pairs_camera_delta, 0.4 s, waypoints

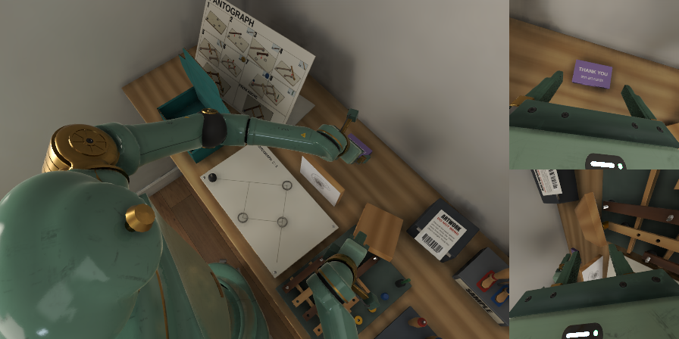R 242 185 814, 48 -19 86, -39 83 40, 52. L 286 -72 996, 53 -4 85, 64 68 -36, 108. Base. Camera 955, -6 -43 -90

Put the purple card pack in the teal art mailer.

R: position x=-5 y=+1 z=+22 rotation rx=-3.1 ry=+6.5 rz=-1.8 | L: position x=+0 y=+0 z=+0 | base forward=+0 left=+0 turn_left=+0.0
